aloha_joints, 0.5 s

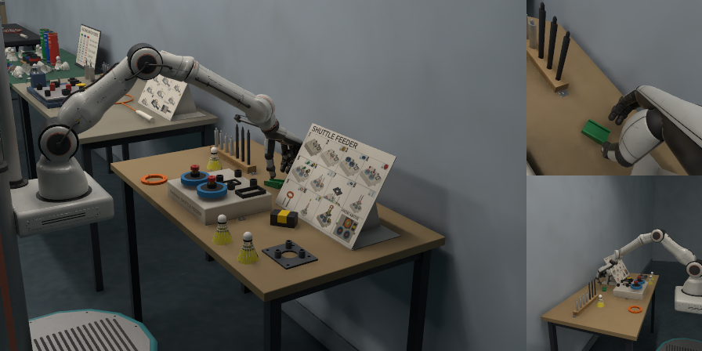R joints 14 45 76 28 37 -70, 809 -92 65, 0 0 -100, 95 32 -1, 50, tips 21 31 176, 34 102 178, 9 103 178, -14 57 94, -31 56 85. Torso joints 444. Base. Camera -409 -1990 875, 49 80 -35, 86 -52 0
[0.240, 0.782, 1.335, 0.483, 0.649, -1.216, 0.37, 0.021, 0.031, 0.176, 0.034, 0.102, 0.178, 0.009, 0.103, 0.178, -0.014, 0.057, 0.094, -0.031, 0.056, 0.085, 0.444, 0.000, 0.000, 0.000]

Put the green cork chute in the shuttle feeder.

[0.239, 0.815, 1.356, 0.563, 0.596, -1.264, 0.37, 0.022, 0.030, 0.176, 0.034, 0.102, 0.178, 0.009, 0.103, 0.177, -0.015, 0.057, 0.094, -0.030, 0.056, 0.085, 0.444, 0.000, 0.000, 0.000]
